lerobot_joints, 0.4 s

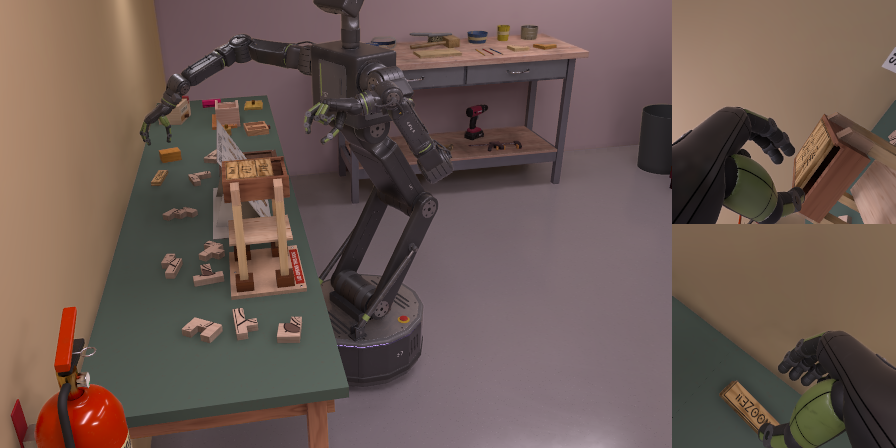R joints 102 67 -122 78 77 -39 41, 565 -493 166, 1 5 -100, 95 -32 -1, 57, tips 14 11 125, 21 82 125, 4 83 125, -13 83 122, -28 86 109. L joints 0 50 47 128 82 -71 -29, 412 388 388, 68 0 -73, -61 55 -57, 33, tips 15 -23 124, 24 -71 125, 6 -71 125, -10 -40 66, -21 -39 59. Torso joints 454. Base. Camera 1300 1819 952, -49 -75 -44, -83 56 -3
{"right_j1.pos": 102.4, "right_j2.pos": 66.7, "right_j3.pos": -121.6, "right_j4.pos": 78.0, "right_j5.pos": 77.5, "right_j6.pos": -39.1, "right_j7.pos": 40.8, "right_grip.pos": 59, "right_thumb_x.pos": 14.4, "right_thumb_y.pos": 11.1, "right_thumb_z.pos": 124.8, "right_index_x.pos": 20.9, "right_index_y.pos": 82.4, "right_index_z.pos": 125.2, "right_middle_x.pos": 3.7, "right_middle_y.pos": 82.9, "right_middle_z.pos": 125.5, "right_ring_x.pos": -12.9, "right_ring_y.pos": 83.3, "right_ring_z.pos": 121.8, "right_little_x.pos": -27.5, "right_little_y.pos": 85.5, "right_little_z.pos": 109.0, "left_j1.pos": -0.5, "left_j2.pos": 49.6, "left_j3.pos": 46.7, "left_j4.pos": 128.1, "left_j5.pos": 82.3, "left_j6.pos": -70.9, "left_j7.pos": -28.6, "left_grip.pos": 34, "left_thumb_x.pos": 14.7, "left_thumb_y.pos": -22.9, "left_thumb_z.pos": 124.2, "left_index_x.pos": 24.0, "left_index_y.pos": -70.8, "left_index_z.pos": 125.0, "left_middle_x.pos": 6.1, "left_middle_y.pos": -70.8, "left_middle_z.pos": 125.4, "left_ring_x.pos": -9.7, "left_ring_y.pos": -40.4, "left_ring_z.pos": 66.0, "left_little_x.pos": -21.4, "left_little_y.pos": -39.3, "left_little_z.pos": 59.4, "t1.pos": 454.5, "forward.pos": 0.0, "left.pos": 0.0, "turn_left.pos": 0.0}

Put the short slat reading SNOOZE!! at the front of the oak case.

{"right_j1.pos": 88.4, "right_j2.pos": 60.0, "right_j3.pos": -120.5, "right_j4.pos": 63.3, "right_j5.pos": 77.0, "right_j6.pos": -28.3, "right_j7.pos": 52.4, "right_grip.pos": 59, "right_thumb_x.pos": 14.5, "right_thumb_y.pos": 10.9, "right_thumb_z.pos": 124.8, "right_index_x.pos": 20.9, "right_index_y.pos": 82.5, "right_index_z.pos": 125.9, "right_middle_x.pos": 3.7, "right_middle_y.pos": 83.1, "right_middle_z.pos": 125.5, "right_ring_x.pos": -12.8, "right_ring_y.pos": 83.5, "right_ring_z.pos": 121.8, "right_little_x.pos": -27.4, "right_little_y.pos": 85.3, "right_little_z.pos": 108.7, "left_j1.pos": -0.5, "left_j2.pos": 49.6, "left_j3.pos": 46.8, "left_j4.pos": 128.2, "left_j5.pos": 82.4, "left_j6.pos": -70.9, "left_j7.pos": -28.6, "left_grip.pos": 35, "left_thumb_x.pos": 14.7, "left_thumb_y.pos": -22.8, "left_thumb_z.pos": 124.2, "left_index_x.pos": 24.0, "left_index_y.pos": -71.6, "left_index_z.pos": 125.1, "left_middle_x.pos": 6.0, "left_middle_y.pos": -71.1, "left_middle_z.pos": 125.4, "left_ring_x.pos": -9.7, "left_ring_y.pos": -40.4, "left_ring_z.pos": 66.1, "left_little_x.pos": -21.2, "left_little_y.pos": -39.3, "left_little_z.pos": 58.8, "t1.pos": 454.4, "forward.pos": 0.0, "left.pos": 0.0, "turn_left.pos": 0.0}
